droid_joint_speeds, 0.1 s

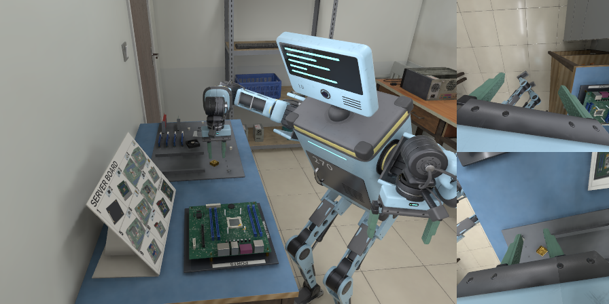R joints 146 70 -98 121 -76 97 -10, 420 -335 127, 0 1 -100, 88 -48 -1, 42. L joints 153 75 -87 117 114 -115 93, 380 379 225, -1 0 -100, 71 -71 -1, 110. Torso joints 323. Base. Camera 1019 610 751, -50 -72 -48, -82 57 -1

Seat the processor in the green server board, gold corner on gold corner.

[0.28, 0.78, -0.15, 0.23, -0.07, 0.27, -0.51, 0.62, -0.01, 0.01, -0.01, 0.01, -0.01, 0.01, 0.00, 0.00, 0.006, 0.000, 0.000, 0.00]
